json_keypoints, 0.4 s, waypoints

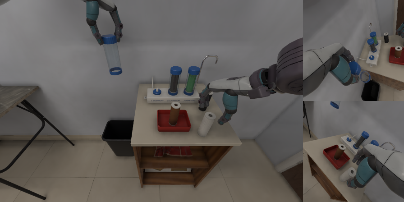R 551 -252 149, 0 1 -100, 96 28 0, 70, tips 21 13 153, 30 104 154, 6 103 155. L 787 133 350, 0 0 -100, -66 76 0, 49, tips 21 -23 153, 30 -93 154, 6 -92 154. Base. Camera 261 -5 461, 76 -5 -65, -6 -100 0
{"right": {"points": [551.5, -253.3, 269.1, 508.0, -265.2, 149.0, 594.8, -239.6, 149.2], "thumb": [21.4, 12.6, 153.2], "index": [30.0, 103.5, 154.2], "middle": [5.6, 103.4, 154.6]}, "left": {"points": [787.0, 132.7, 470.4, 764.3, 158.5, 350.4, 809.4, 106.6, 350.4], "thumb": [21.3, -23.2, 153.0], "index": [29.7, -92.9, 154.3], "middle": [5.5, -91.9, 154.1]}, "base": [0.0, 0.0, 0.000]}

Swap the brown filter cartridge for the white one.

{"right": {"points": [552.8, -255.5, 240.5, 518.8, -264.6, 120.4, 586.7, -244.6, 120.6], "thumb": [21.5, 24.1, 153.2], "index": [30.0, 92.2, 154.2], "middle": [5.6, 92.8, 154.6]}, "left": {"points": [787.0, 132.8, 470.7, 769.1, 153.1, 350.7, 804.6, 112.2, 350.7], "thumb": [24.2, -56.0, 144.9], "index": [29.4, -70.2, 149.3], "middle": [6.1, -81.6, 151.4]}, "base": [0.0, -0.1, 0.000]}
